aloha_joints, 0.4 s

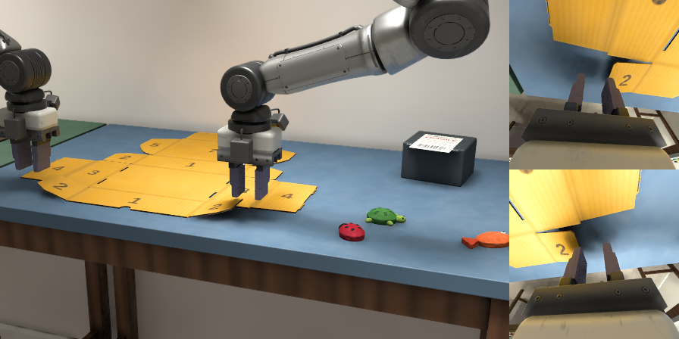R joints 42 46 -100 118 37 -72 85, 271 -185 52, 0 0 -100, 0 -100 0, 30. L joints 61 51 -124 119 38 -57 91, 271 249 52, 0 0 -100, 0 -100 0, 30. Torso joints 507. Base. Camera -712 -551 413, 90 33 -30, 34 -94 0
[1.060, 0.884, -2.160, 2.077, 0.667, -0.992, 1.586, 0.32, 0.741, 0.801, -1.749, 2.066, 0.648, -1.249, 1.484, 0.32, 0.507, 0.000, 0.000, 0.000]

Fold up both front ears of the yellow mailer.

[1.013, 0.854, -2.177, 1.970, 0.638, -0.913, 1.581, 0.32, 0.714, 0.788, -1.777, 1.967, 0.618, -1.160, 1.463, 0.32, 0.508, 0.000, 0.000, 0.000]
